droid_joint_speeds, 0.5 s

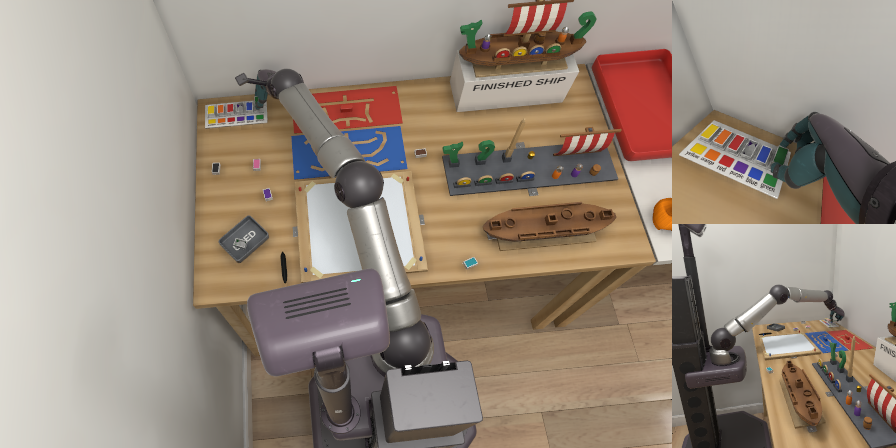R joints -12 57 16 42 -9 40 28, 783 291 43, 0 39 -92, 100 -1 0, 14, tips 16 27 125, 16 67 125, 7 45 63, -10 43 56, -22 42 51. Torso joints 474. Base. Camera -203 138 1283, 42 -2 -91, -11 -99 -3

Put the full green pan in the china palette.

[0.00, 0.00, 0.00, 0.00, 0.00, 0.00, 0.00, 1.00, 0.000, 0.000, 0.000, 0.000, 0.000, 0.000, 0.000, 0.000, 0.000, 0.000, 0.000, 0.000, 0.000, 0.000, 0.000, 0.000, 0.000, 0.000, 0.000]
